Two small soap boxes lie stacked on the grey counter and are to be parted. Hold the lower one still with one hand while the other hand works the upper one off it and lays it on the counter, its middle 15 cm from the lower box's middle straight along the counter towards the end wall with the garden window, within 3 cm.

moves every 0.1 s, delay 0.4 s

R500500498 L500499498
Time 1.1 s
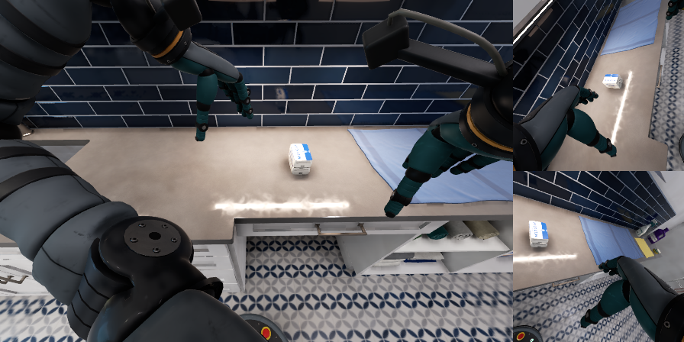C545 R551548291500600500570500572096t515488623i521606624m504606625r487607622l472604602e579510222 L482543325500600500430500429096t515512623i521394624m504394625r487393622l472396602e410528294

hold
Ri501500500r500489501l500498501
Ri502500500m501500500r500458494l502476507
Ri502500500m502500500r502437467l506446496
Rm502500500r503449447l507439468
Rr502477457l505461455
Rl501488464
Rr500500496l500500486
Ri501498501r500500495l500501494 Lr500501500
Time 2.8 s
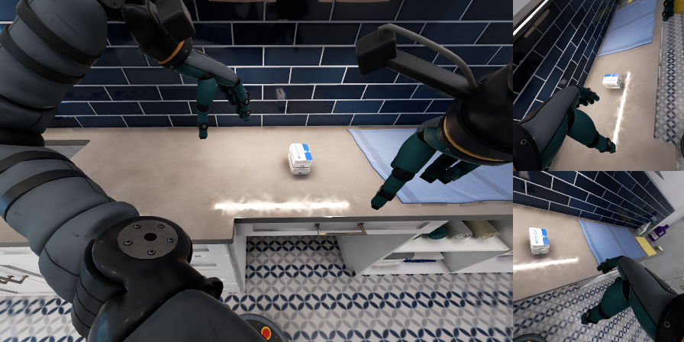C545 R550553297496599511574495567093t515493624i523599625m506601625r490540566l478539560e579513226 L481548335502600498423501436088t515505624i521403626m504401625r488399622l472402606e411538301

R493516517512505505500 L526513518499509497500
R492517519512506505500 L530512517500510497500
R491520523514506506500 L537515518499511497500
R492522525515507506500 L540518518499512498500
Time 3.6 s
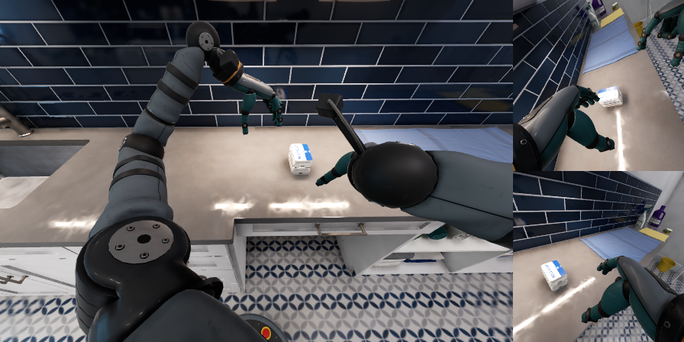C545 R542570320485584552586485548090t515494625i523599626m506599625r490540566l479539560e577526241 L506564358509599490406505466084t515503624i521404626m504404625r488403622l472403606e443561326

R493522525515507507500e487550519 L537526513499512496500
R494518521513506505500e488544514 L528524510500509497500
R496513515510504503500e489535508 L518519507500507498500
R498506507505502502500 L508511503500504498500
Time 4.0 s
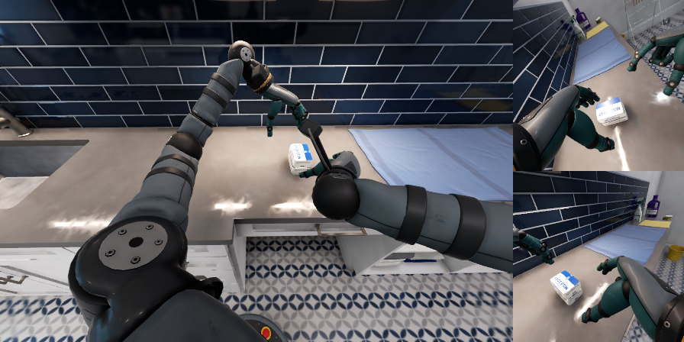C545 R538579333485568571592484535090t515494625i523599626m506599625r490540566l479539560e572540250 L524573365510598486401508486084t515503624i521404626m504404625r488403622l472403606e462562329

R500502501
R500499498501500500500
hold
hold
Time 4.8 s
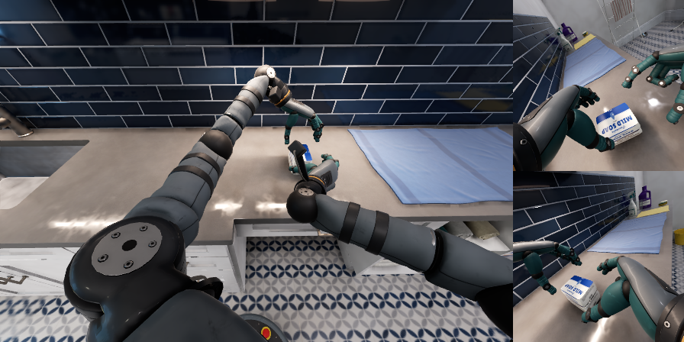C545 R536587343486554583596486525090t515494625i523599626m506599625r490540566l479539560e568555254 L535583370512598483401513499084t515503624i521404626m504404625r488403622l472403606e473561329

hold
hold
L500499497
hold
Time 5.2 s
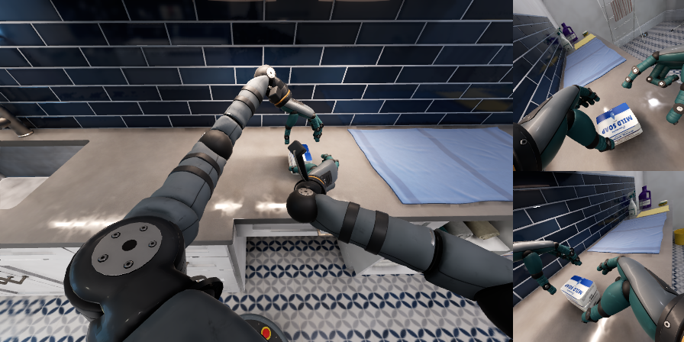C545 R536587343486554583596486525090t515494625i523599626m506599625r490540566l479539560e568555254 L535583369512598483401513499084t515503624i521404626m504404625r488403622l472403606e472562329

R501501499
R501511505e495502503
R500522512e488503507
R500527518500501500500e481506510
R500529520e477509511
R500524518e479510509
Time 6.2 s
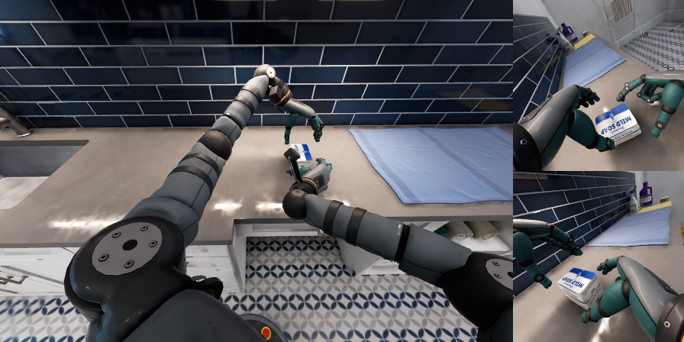C545 R536600352487554583596486524090t515494625i523599626m506599625r490540566l479539560e558558259 L535583369513598483401513499084t515503624i521404626m504404625r488403622l472403606e472562329

hold
R500500498
hold
hold
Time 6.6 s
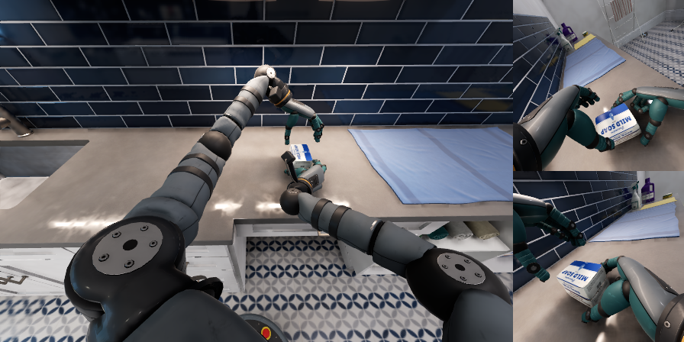C545 R536604357487554583596486524090t515494625i523599626m506599625r490540566l479539560e554561260 L535583369512598483401513499084t515503624i521404626m504404625r488403622l472403606e472562329

hold
R500499497
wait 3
Rt500505500i500496500m500494500 L500511495
Rt500510500i500490500m500489500 L500522493
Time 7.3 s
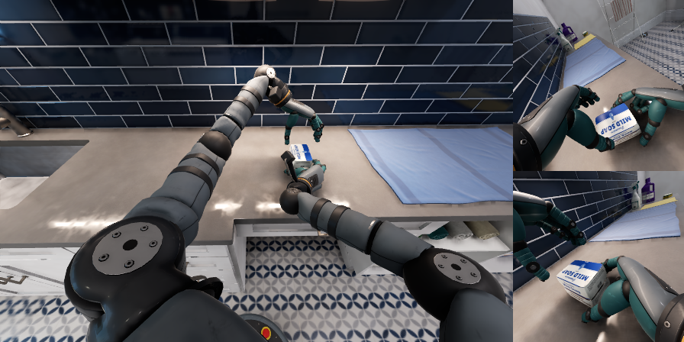C545 R536605357487554583596486524090t515494625i523599626m506599625r490540566l479539560e554561260 L535583369512598483401513499084t515503624i521404626m504404625r488403622l472403606e472562329

Rt500510500i500490500m500488500 L500524493
Rt500510500i500490500m500488500 L500520494500501500500
Rt500510500i500490500m500494500 L500515495
Rt500498500i500491500m500495500 L500509496
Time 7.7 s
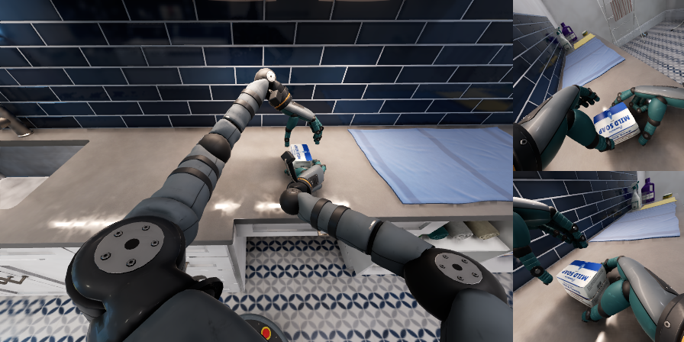C545 R536605357487554583596486524080t515499625i523594626m506593625r490540566l479539560e554561260 L536588368512598483401512499084t515503624i521404626m504404625r488403622l472403606e470565328

Rt500500499i500501500m500499500 L500504497
Rt500506500i500499500m500497500r500500498l500500498
Rt500515500i500498500m500495499r500500497
Rt500514500i500495500l501500497
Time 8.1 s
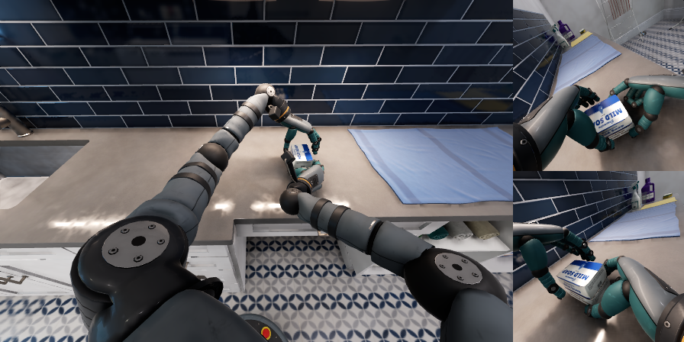C545 R536605357487554583596486524063t515506625i523585626m506583625r490540566l479539560e554561260 L536595367512598482401512500084t515503624i521404626m504404625r488403622l472403606e469570327

Rt501514499i500492499m500492498r500500497 Lt500497500i500502500m500503500r500503500
Rr500500497l501501497 Lt500491500i500507500m500508500r500509500l501504502
Lt500488500i500511500m500512500r500512500l501507503
Rt500514499m500493499r500500497l500500498 Lt500488500i500511500m500512500r500512500l501508503
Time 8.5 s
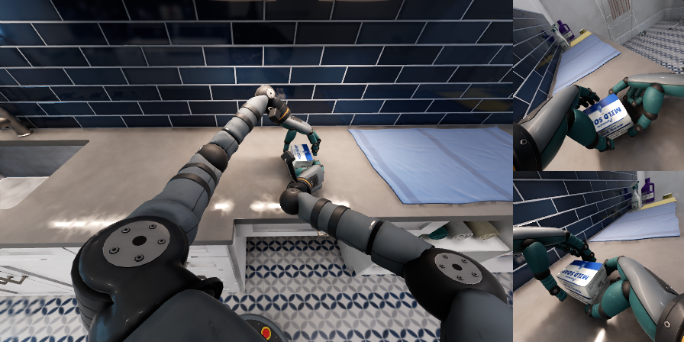C545 R536605357487554583596486524061t515508625i524586626m506581625r490540564l479539558e554561260 L536596367512598482401512500084t515503624i521404626m504404625r488403622l472403606e469570327

Rl500500498 Lt500490500i500511500m500511500r500510500l500511502
Rr500501497l500500498 Lt500495500i500501500m500501500r500504500
Lt500487499i500504499m500501499
Rr500501498l500501498 Lt501477497i500507499m500502499r500502500
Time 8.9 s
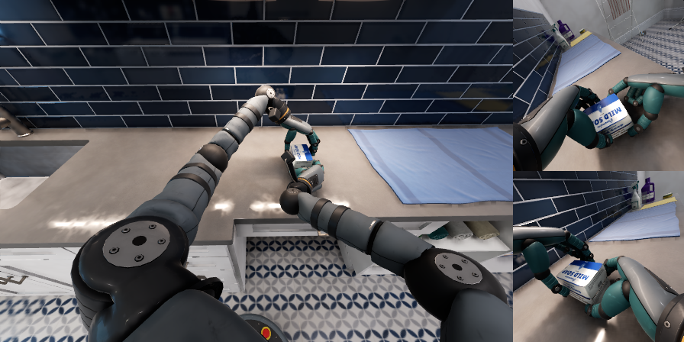C545 R536605357487554583596486524060t515508624i524584625m506580625r490540561l479540555e554561260 L536596367512598482401512500062t515492624i521415626m504415625r488415622l473409609e469570327

Lt501477497i500510499m500505499
L500495499t501476496i500513499m500508499l500502500
Ri499493500r500501499l500501499 L500491500i500514499m500509499l500504500
L497487502t500477496
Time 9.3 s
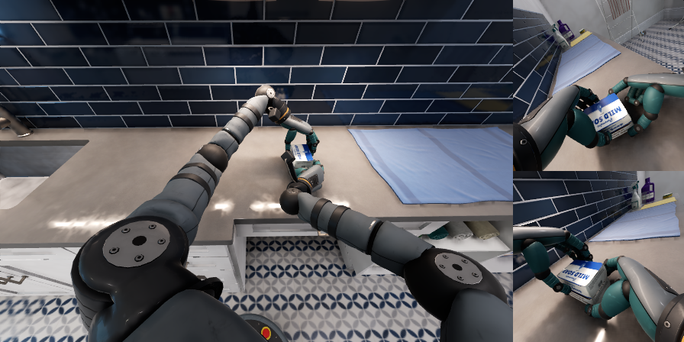C545 R536605357487554583596486524060t515508624i524584625m506580625r490541558l479540552e554561260 L536596367512598482401512500058t516489624i521416625m504416625r487417622l472417610e469570327

L492484504
Rt501514499r499501499 L484483504r500504500
L475486502
L466493499
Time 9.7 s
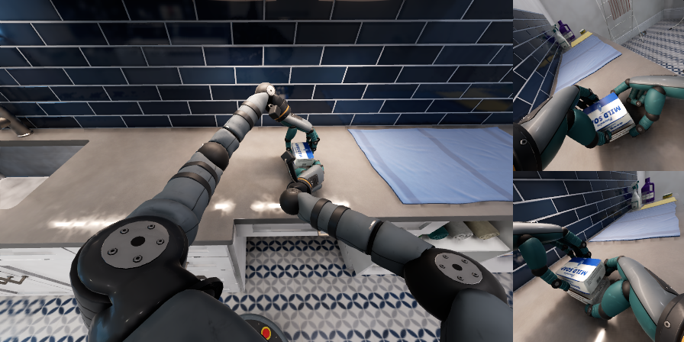C545 R536605357487554583596486524060t515508624i523585625m506580625r490542557l478542551e554561260 L535593368512598482401512500057t516488624i521417625m504417625r487417622l472421609e470568328

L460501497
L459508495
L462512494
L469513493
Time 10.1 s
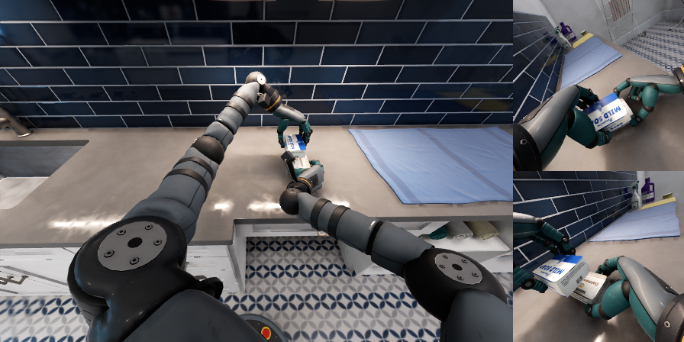C545 R536605357487554583596486524060t515508624i523585625m506581625r490543556l478542551e554561260 L525587370512598483401512500057t516489624i521417625m504417625r487418622l472421609e464566328

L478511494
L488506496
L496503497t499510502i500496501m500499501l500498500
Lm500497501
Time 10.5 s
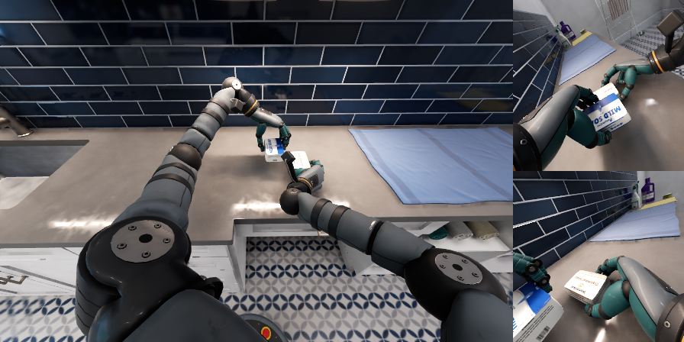C545 R536605357487554583596486524060t515508624i523585625m506581625r490543556l478542551e555561260 L509592368512598483401513500056t516488624i521417625m504418625r487418622l472421609e450570325

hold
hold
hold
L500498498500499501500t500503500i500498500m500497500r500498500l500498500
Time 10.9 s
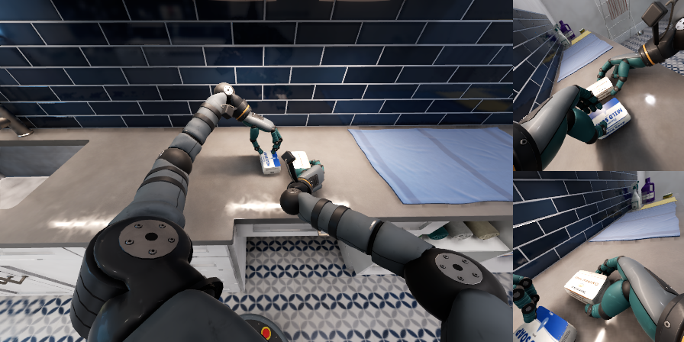C545 R536605357487554583596486524060t515508624i523585625m506581625r490543556l478542551e555561260 L505594368512598482401513500041t515479624i521424625m504422625r487421622l472420610e447571324

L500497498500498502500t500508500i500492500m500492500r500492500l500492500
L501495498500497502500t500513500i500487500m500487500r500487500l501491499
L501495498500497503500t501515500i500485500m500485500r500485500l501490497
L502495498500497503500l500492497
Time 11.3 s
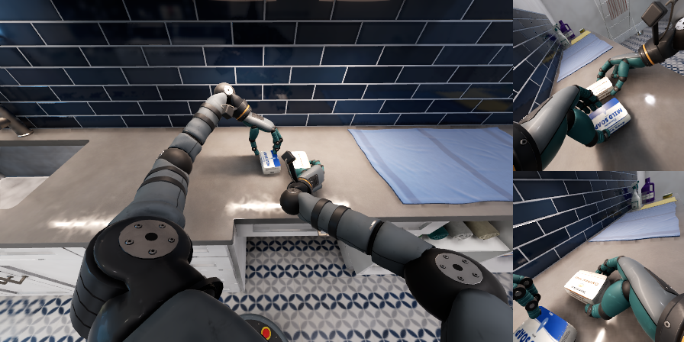C545 R536605357487554583596486524060t515508624i523585625m506581625r490543556l478542551e555561260 L506594368512598482401512500049t515485625i521421626m504421625r487421622l472419610e447571324

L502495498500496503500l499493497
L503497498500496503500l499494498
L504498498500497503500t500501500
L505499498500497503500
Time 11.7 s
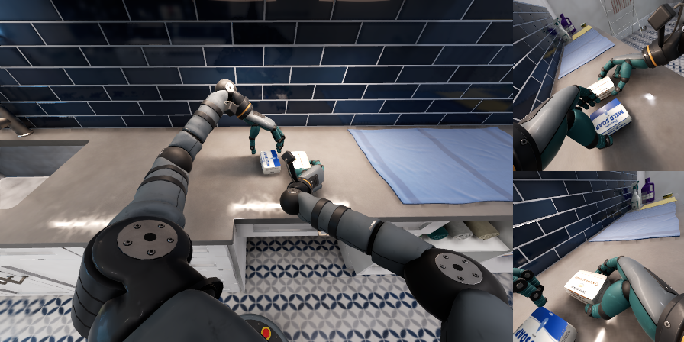C545 R536605357487554583596486524060t515508624i523585625m506581625r490543556l478542551e555561260 L506592368509598482400508495080t515500625i521405626m504405625r487405622l473409608e448570325

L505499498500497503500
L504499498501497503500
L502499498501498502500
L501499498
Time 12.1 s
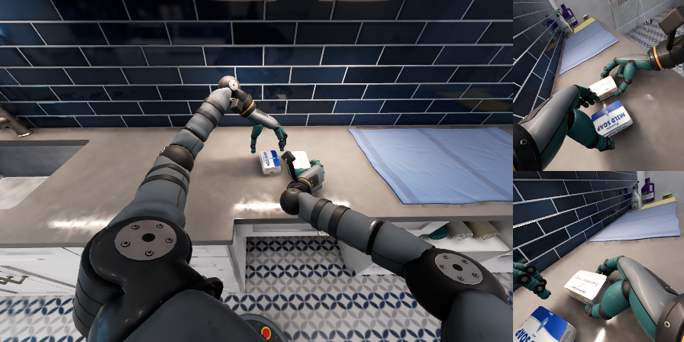C545 R536605357487554583596486524060t515508624i523585625m506581625r490543556l478542551e554561260 L507592368505598483401503490084t515503625i521404626m504404625r487404622l472403606e449569325

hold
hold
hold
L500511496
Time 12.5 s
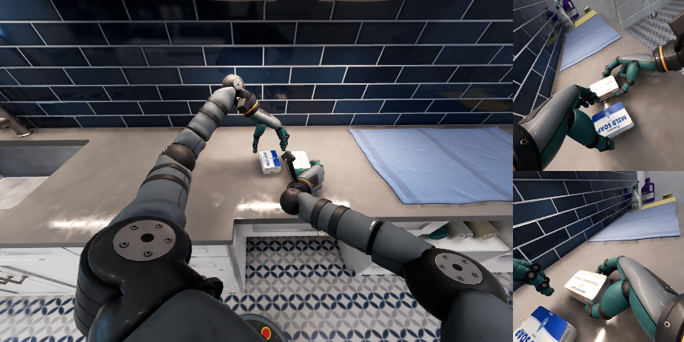C545 R536605357487554583596486524060t515508624i523585625m506581625r490543556l478542551e554561260 L509592368502599483401500487084t515503625i521404626m504404625r487404622l472403606e450569326

L500522494
L500523494
L500519495
L500514495
L500509496
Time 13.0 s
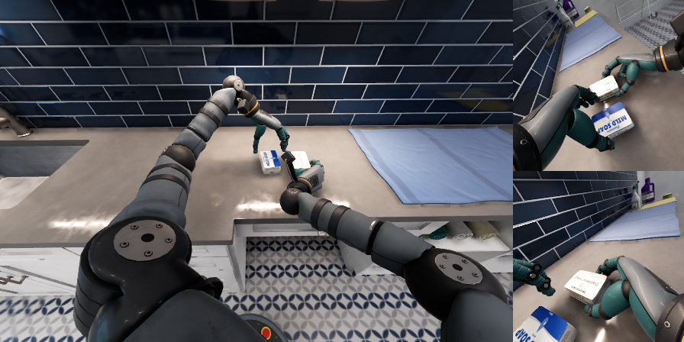C545 R536605357487554583596486524060t515508624i523585625m506581625r490543556l478542551e554561260 L509595368502599483401500487084t515503625i521404626m504404625r487404622l472403606e448571325

L500504497
hold
hold
Lt500498500i500501500m500503500r500502500
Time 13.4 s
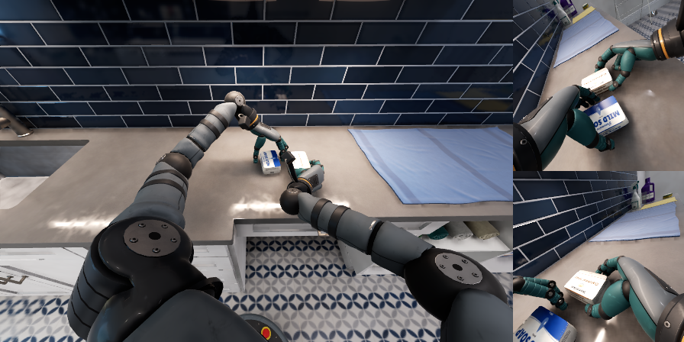C545 R536605357487554583596486524060t515508624i523585625m506581625r490543556l478542551e554561260 L509603366502599483401500487084t515503625i521404626m504404625r487404622l472403606e446574323

Lt500492500i500507500m500509500r500508500l500505502
Lt500489500i500510500m500512500r500511500l500508503
Lt500490500i500510500m500512500r500511500l500508503
Lt500490500i500510500m500506500r500510500l500509501
Lt500501500i500498500m500499500r500504500
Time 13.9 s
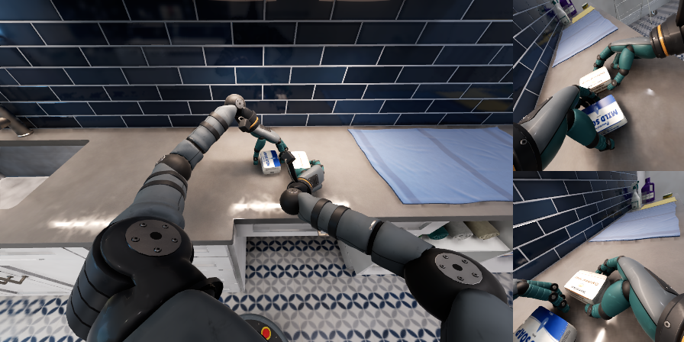C545 R536605357487554583596486524060t515508624i523585625m506581625r490543556l478542551e554561260 L509604366502599483401500487078t515500625i521407626m504407625r487406622l472404607e446574323

Lt500494500i499500500m500501500
Lt500484499i500504500m500503500r500502499
Lt501478497i500510499m500505499r500503499
L500496498t500481498m500505499
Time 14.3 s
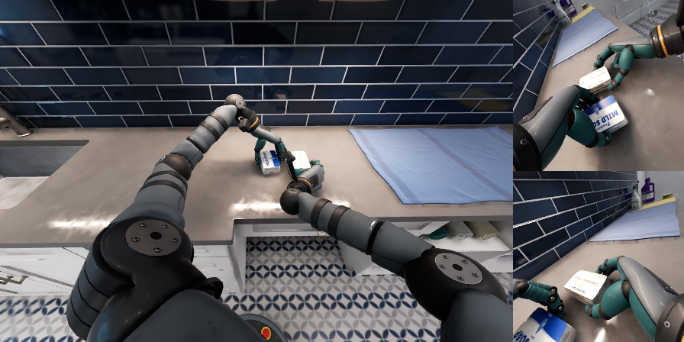C545 R536605357487554583596486524060t515508624i523585625m506581625r490543556l478542551e554561260 L509604366502599483401500487060t516491625i521416626m504416625r487418622l473416609e446574323

L498492498500501500500t500478496i500513498m500510498l500504500
L493487497500503500500i500514499m500511499r501504500l500505500
L488486496500504500500
L481491496500505500500t500477496m501509499r500504500
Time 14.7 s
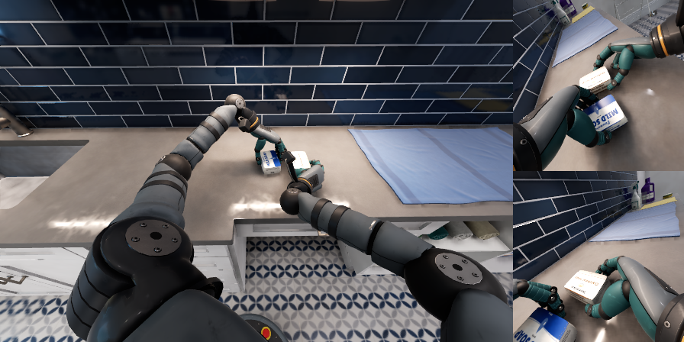C545 R536605357487554583596486524060t515508624i523585625m506581625r490543556l478542551e554561260 L509603366502599483401500487057t516488625i521416626m504416625r487417621l472416609e446574323

L477499495500506500500
L481507495500505500500
L488511496500504500500
L495509497
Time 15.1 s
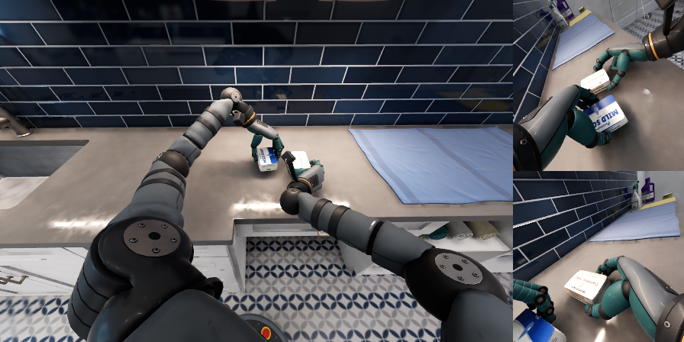C545 R536605357487554583596486524060t515508624i523585625m506581625r490543556l478542551e554561260 L504599365501599483400500493056t516489624i521418626m504418625r488419621l472420609e444572323

L498506498500501500500
hold
hold
Lt499476497i500511499l501502500
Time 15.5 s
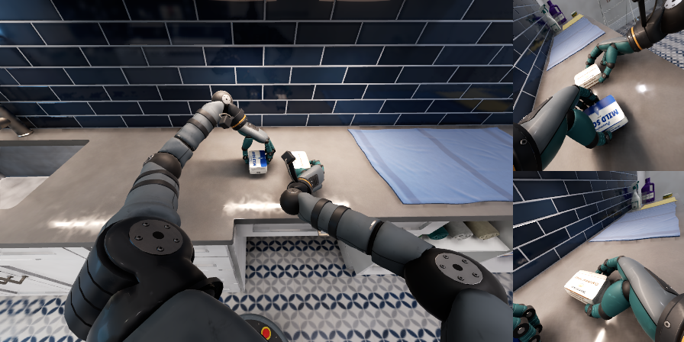C545 R536605357487554583596486524060t515508624i523585625m506581625r490543556l478542551e555561260 L498603365501598483400500499056t516489624i521418626m504418625r487419621l472420609e441572322

hold
Rt500510500i500495500m500495499 Lt499481498i500508499m500506499
Rt500504500i500498500m500498500 Lt500494500i500503500m500502500r500501500l500501500
R500499497t500499500i500501500m500501500 Lt500501500i500499500m500499500r500499500l499499500
R500498497t500499500 L500498498t500501500i500498500m500498500r500498500l499498500
R500498497t500498500i500502500m500502500 Lt500501500i500498500m500498500r500497500l500497500
R500498497t500498500i500503500m500502500 L500498498t500501500i500498500m500498500r500497500l500497500
R500498496t500495500i500506500m500507500r500499501l500499501 L500497498t500505500i500495500m500495500r500494500l500493500
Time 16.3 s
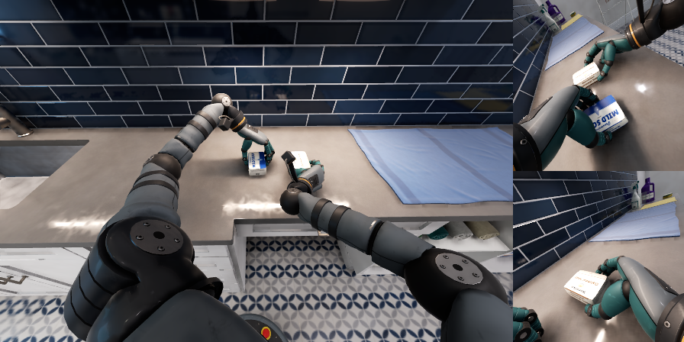C545 R536605357487554583596486524061t515507624i523585625m506581625r490543556l478542551e555561260 L498604365500598483400500499058t516491625i521418626m504418625r487419621l473420609e441573322

R500495492t500494500i500506500m500510500r501497503 L500494499t499509500i500491500m500491500r500490500l500487498
R500491487t500496500r500498506l501498505 L500489499t499507500i500493500m500492500l500490498
R500485481l501499503e514493495 L500481499
R499478476r500500503l501499506e517493493 L499473498
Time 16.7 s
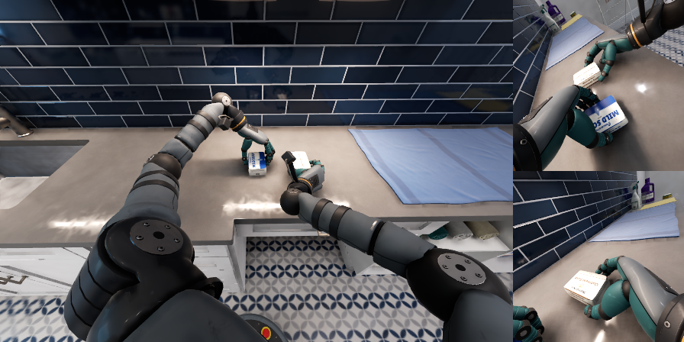C545 R536604357487554583596486524066t515505624i523588625m506583625r490543556l478542551e555560260 L498603365500598483400500499063t516493625i521415626m504416625r487416622l472417609e441572322

R498469474r500500502e519494491 L499467495
R496462473r500500502l500499504e519494490 L499463491t500499500l500501501
R495459475r500500502l500500502e516492491 L499463487
R496459477r500500502e511486494 L499464485l500500501
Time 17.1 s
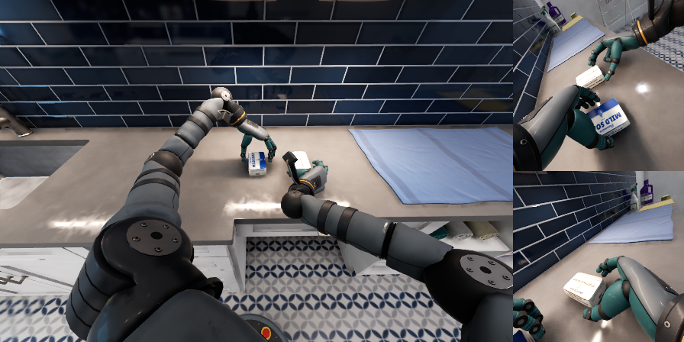C545 R536599350487554583596486524078t515500624i523593625m506593625r490540561l478540555e562557257 L498597365500598483400500499078t515500625i521407626m504407625r487406622l472405607e442569323

R497465480r500500502e508485496 L499469487
R497473483r500500502 L499476491
R498486490 L500487495
L500496497
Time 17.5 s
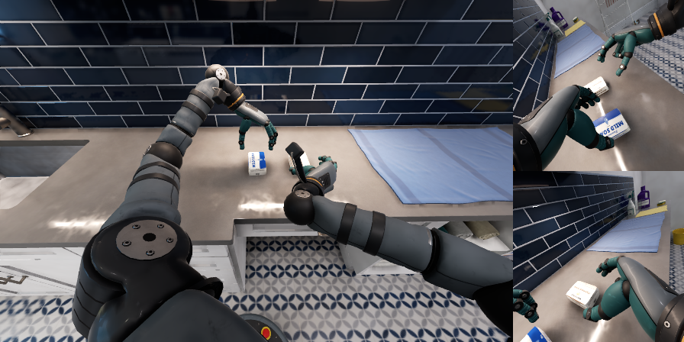C545 R534583340487554583596486524078t515500624i523593625m506593625r490540564l478539559e569552254 L497581362500599483400500499078t515500625i521407626m504407625r487406622l472406607e442565325

R500499499
hold
hold
hold
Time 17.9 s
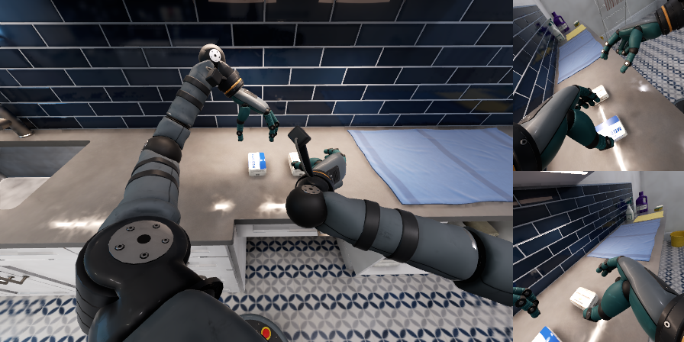C545 R534574334487554583596486524078t515500624i523593625m506593625r490540566l478539559e571550253 L497573359500599483400500499078t515500625i521407626m504407625r487406622l472407608e443563325

hold
hold
hold
hold
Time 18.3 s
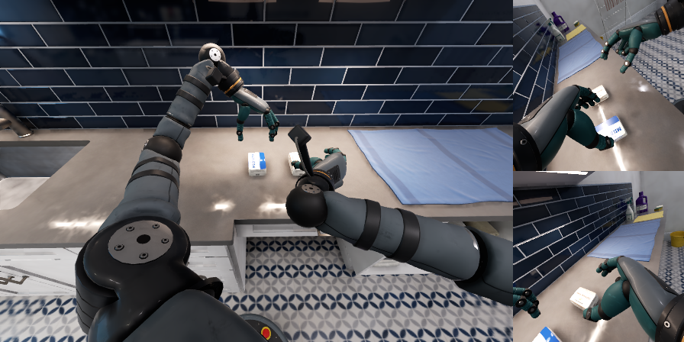C545 R533574334487554583596486524078t515500624i523593625m506593625r490540566l478539559e571550253 L497573359500598483400500499078t515500625i521407626m504407625r487406622l472407608e443563325

hold
hold
hold
hold
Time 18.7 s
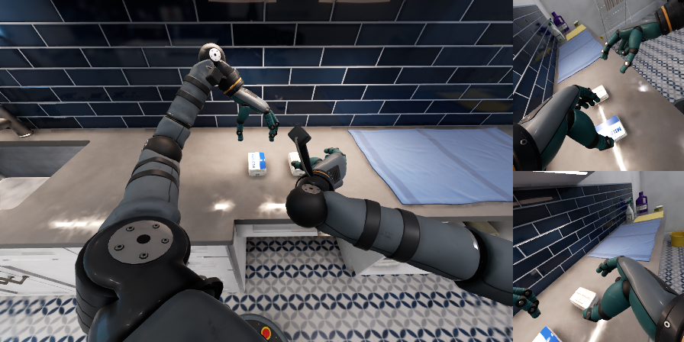C545 R533574334487554583596486524078t515500624i523593625m506593625r490540566l478539559e571550253 L497573359500598483400500499078t515500625i521407626m504407625r487406622l472407608e443563325

hold
hold
hold
hold
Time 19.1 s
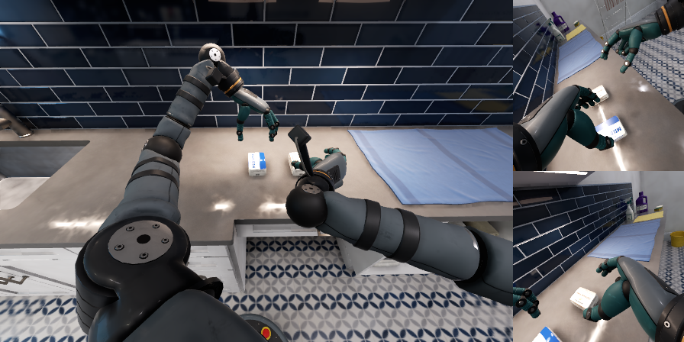C545 R533574334487554583596486524078t515500624i523593625m506593625r490540566l478539559e571550253 L497573359500598483400500499078t515500625i521407626m504407625r487406622l472407608e443563325

done
